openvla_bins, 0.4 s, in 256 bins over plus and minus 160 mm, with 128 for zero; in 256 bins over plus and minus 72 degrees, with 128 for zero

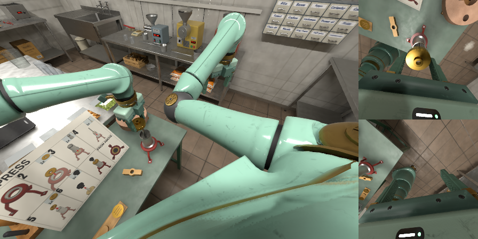R 162 -145 537, 0 62 79, 90 -34 27, 110. L -174 14 504, 1 63 78, 32 -74 59, 59. Base. Camera 682, 0 -62 -79

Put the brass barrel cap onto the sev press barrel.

128 128 128 128 128 128 255 129 126 133 128 127 126 123 128 128 128
